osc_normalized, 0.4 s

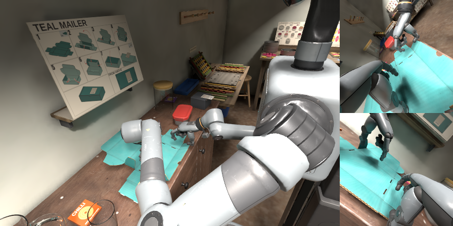R 442 -134 33, 25 1 -97, 97 2 25, 33, tips 17 12 110, 27 80 112, 6 44 75, -13 40 67. L 542 33 73, 22 -3 -98, -10 99 -5, 52, tips 16 0 124, 28 -93 125, 6 -44 75, -13 -40 67. Base. Camera 155 559 626, 39 -78 -49, -90 -43 -4

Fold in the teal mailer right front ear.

[0.000, 0.000, -0.004, -0.003, -0.003, -0.011, 0.28, 0.001, -0.006, -0.002, 0.000, 0.000, 0.000, 0.000, 0.000, 0.000, 0.000, 0.000, 0.000, -0.073, 0.025, -0.183, 0.047, -0.050, -0.083, -0.26, -0.001, 0.024, 0.000, 0.002, -0.027, -0.001, 0.000, 0.000, 0.000, 0.000, 0.000, 0.000, 0.000, 0.000, 0.000]
